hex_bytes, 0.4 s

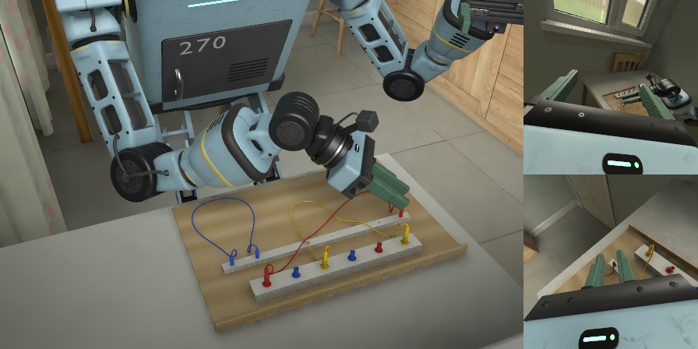R 209 536 646, 81 56 -18, -22 1 -97, 22. L 383 331 809, -27 7 -96, -96 -2 27, 110. Camera 1354, -1 61 80, 100 2 0

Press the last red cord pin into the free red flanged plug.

774820891800800800CBD800800800800800800000
